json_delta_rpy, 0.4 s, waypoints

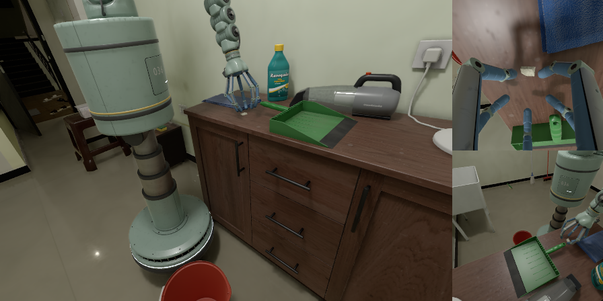R 423 137 836, 23 -25 -94, 95 -16 28, 64, tips 0 -38 191, 36 -12 192, 23 31 192, -23 31 191, -36 -12 191. Camera 499 -724 1129, -18 85 -50, 98 15 -9

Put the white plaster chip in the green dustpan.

{"arm": {"position": {"x": 0.1, "y": 0.3, "z": -17.4}, "rotation": {"roll": -0.1, "pitch": 0.0, "yaw": -0.5}, "thumb": {"thumb_x": 0.0, "thumb_y": -0.1, "thumb_z": 0.0}, "index": {"index_x": 0.0, "index_y": -0.4, "index_z": -0.1}, "middle": {"middle_x": 0.2, "middle_y": -0.1, "middle_z": -0.1}, "ring": {"ring_x": -0.2, "ring_y": -0.1, "ring_z": -0.1}, "little": {"little_x": -0.3, "little_y": 0.5, "little_z": -0.1}}}
